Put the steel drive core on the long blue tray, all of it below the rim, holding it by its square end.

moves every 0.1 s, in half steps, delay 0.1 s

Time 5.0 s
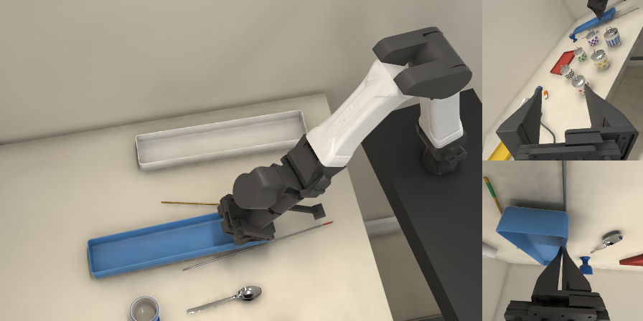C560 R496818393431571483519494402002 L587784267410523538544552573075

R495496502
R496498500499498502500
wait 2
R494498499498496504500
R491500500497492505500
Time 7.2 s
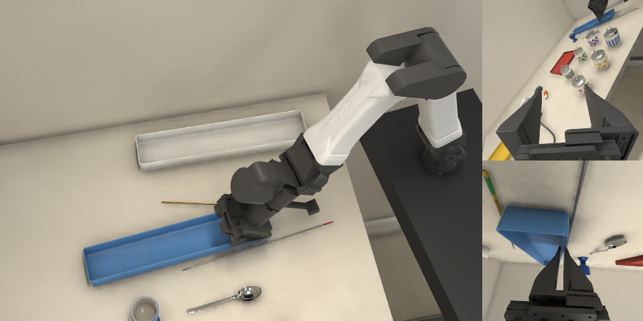C560 R494820394430568478525494403017 L587784267410523538544552573075

R498500499500500500500
R498494499
R498482499
R508472502
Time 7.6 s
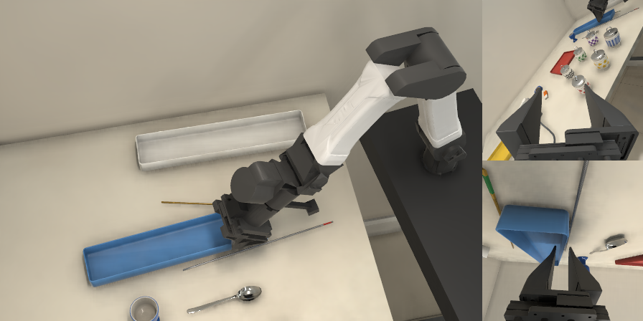C560 R494820394430568478525494403022 L587784267410523538544552573075

R523464507502500496500
R549466514501498494500
R580480523501498489500
R606494530503498486500
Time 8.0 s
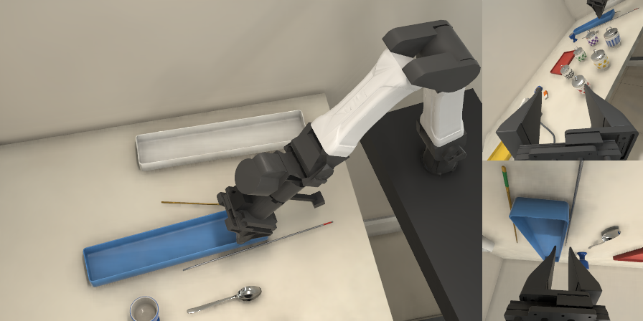C560 R498814395432569478525494403022 L587784267410523538544552573075

R617502531504498484500
R620506530504498484500
R619508531503498486500
R609514529503498486500
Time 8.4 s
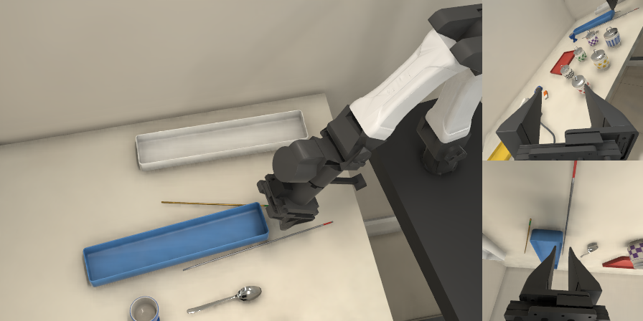C560 R519813400439577479526494404022 L587784267410523538544552573075

R588522525504500488500
R563530517503500490500
R534530508501500494500
R512524504
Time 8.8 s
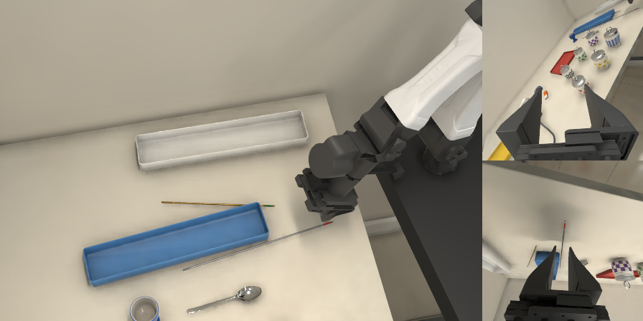C560 R537817405447582480526494404022 L587784267410523538544552573075

R502512501500500500500
R501506498
hold
hold
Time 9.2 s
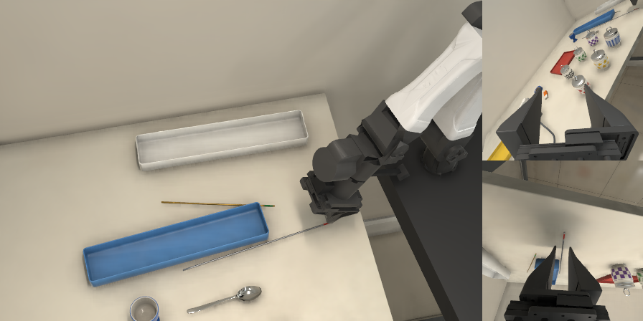C560 R539820406448583480526494404022 L587784267410523538544552573075

R500502500
R498506499
R499510497502500501500
R499512497504498502500
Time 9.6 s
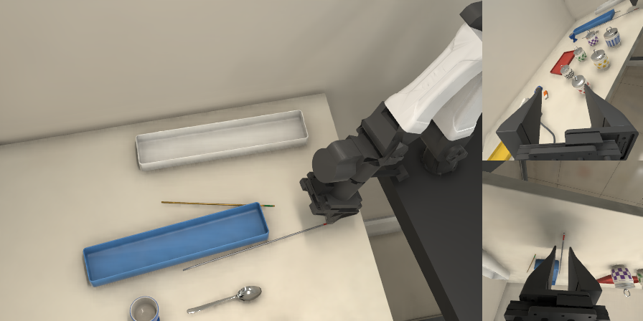C560 R538821406448583480526494404022 L587784267410523538544552573075

R499514497
R498514499
R498514499504500502500
R499512497
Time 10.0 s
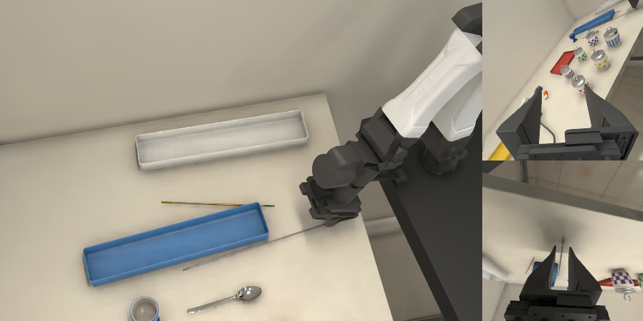C560 R538823405447583481527495404022 L587784267410523538544552573075

R501512498504500500500
R500510500
hold
R500504500
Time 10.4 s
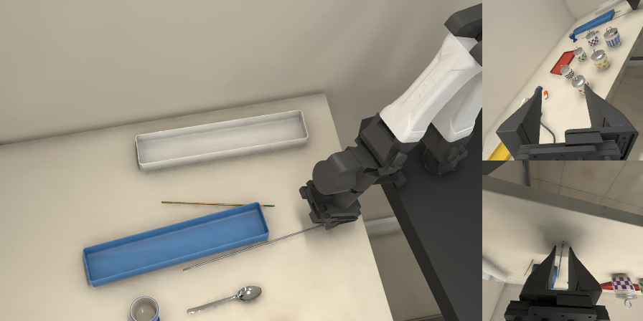C560 R538825405447583483527498404022 L587784267410523538544552573075

R500504500
R499504502
R499504502
R500500500
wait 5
R500500500500500500478
